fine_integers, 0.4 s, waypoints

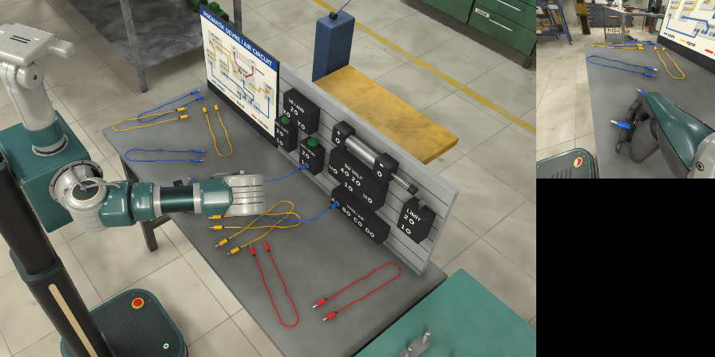R 359 20 -1, -42 31 -85, 61 79 -1, 10, tips 17 29 107, 18 65 108, 7 44 74, -10 40 66, -22 39 59. Base. Camera -63 -973 1277, 41 53 -74, 79 -61 0
35862,1955,-117,-8409,-24705,-2185,1033,1712,2920,10665,1792,6543,10761,651,4364,7400,-1027,3993,6585,-2166,3879,5933,0,0,0

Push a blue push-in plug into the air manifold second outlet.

35860,1989,-359,-8413,-24708,-2190,1062,1704,2931,10665,1793,6535,10764,652,4367,7412,-1035,4022,6534,-2141,3878,5943,14,9,5
